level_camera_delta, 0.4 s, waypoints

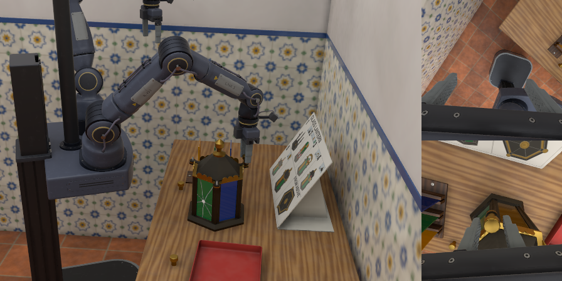R 150 836 1654, 0 100 0, 28 0 -96, 35. L -223 568 2192, 0 100 0, 51 0 -86, 110. Camera 1040, 2 43 90, 100 -4 0

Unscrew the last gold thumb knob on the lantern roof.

R501500499500612500500 L500500500
